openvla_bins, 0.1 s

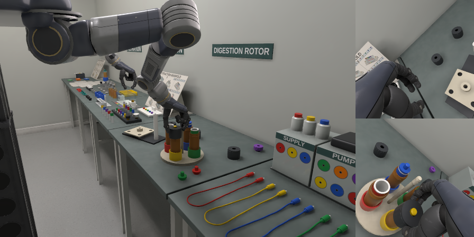R -9 39 973, 1 96 28, 86 -15 48, 49, tips 15 14 124, 24 79 125, 6 78 125, -10 40 65, -22 39 59. L -265 -172 1319, 1 96 29, -93 11 -34, 23, tips 15 -28 124, 24 -66 125, 6 -66 125, -10 -40 66, -22 -39 60. Base. Camera 1245, -1 -96 -29

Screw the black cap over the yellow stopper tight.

128 129 128 128 126 128 86 128 130 128 128 128 128 128 128 128 128 128 128 128 128 128 128 128 128 128 128 128 61 128 128 128 128 128 128 128 128 128 128 128 128 128 128 128 128 128 128
